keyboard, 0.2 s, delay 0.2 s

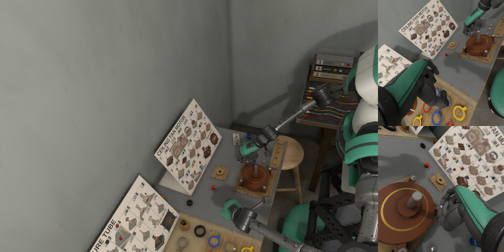R 142 1177 898, 1 100 -1, -100 2 9, 1, tips 18 36 106, 19 59 108, 6 44 65, -10 41 58, -21 40 53. L 55 1047 540, 16 98 8, 52 -1 -85, 31, tips 16 -15 107, 16 -78 108, 6 -44 75, -10 -40 66, -22 -39 59. Base. Camera 1235, -9 70 71, 99 13 0

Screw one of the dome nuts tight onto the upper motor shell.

R> d1 s1 e21 x1 thumb -1 -1 1 index -1 2 1 middle 0 1 0 ring -1 1 0
